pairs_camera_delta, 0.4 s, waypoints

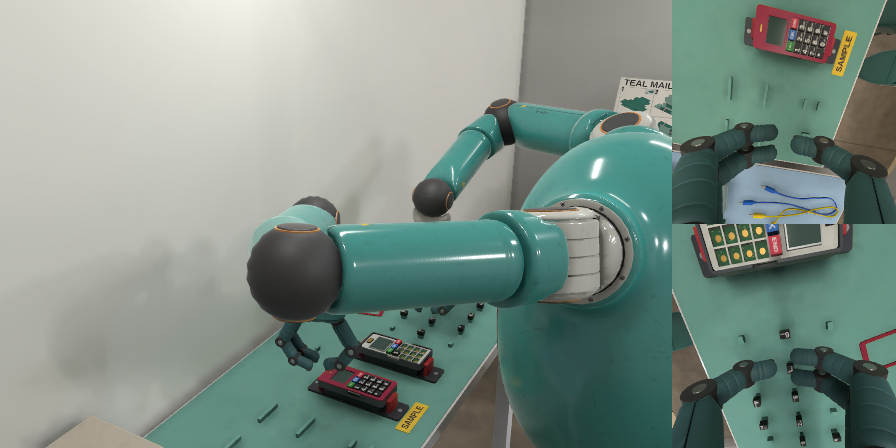R 178 169 1403, 1 92 38, -79 -22 57, 12, tips 0 -16 130, 12 14 131, -12 14 130. L -24 214 1079, 3 92 39, 92 12 -36, 12, tips 0 15 130, 12 -14 130, -12 -14 130. Base. Camera 1555, -2 -92 -39

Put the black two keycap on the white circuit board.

R: position x=+56 y=-30 z=+94 rotation rx=+0.1 ry=-0.2 rz=-0.4 grip=-1 thumb thumb_x=+0 thumb_y=+0 thumb_z=+0 index index_x=+0 index_y=+0 index_z=+0 middle middle_x=+0 middle_y=+0 middle_z=+0 | L: position x=+0 y=+0 z=+0 rotation rx=-0.2 ry=+0.3 rz=+0.5 grip=-1 thumb thumb_x=+0 thumb_y=+2 thumb_z=+0 index index_x=+0 index_y=-1 index_z=+0 middle middle_x=+0 middle_y=+1 middle_z=+0 | base forward=+1 left=+0 turn_left=+0.0
